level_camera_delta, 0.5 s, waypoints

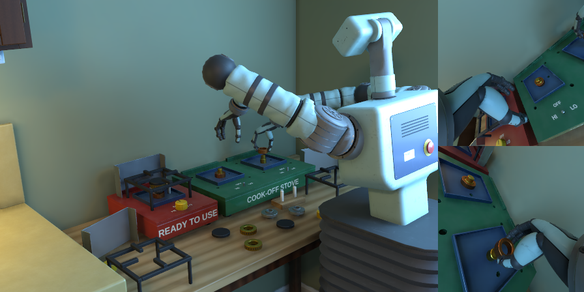R 148 583 1922, -3 100 2, -94 -4 34, 33, tips 13 14 104, 21 60 106, 6 60 105. L 17 461 1656, 0 100 1, 76 0 -65, 53, tips 13 -7 105, 20 -72 105, 5 -72 105. Base. Camera 724, -1 28 96, 100 4 0

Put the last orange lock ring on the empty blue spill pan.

R501510500497500500486t502520496i498490498m500490497 L500500500500500500499t500500500m500500500 B500500500
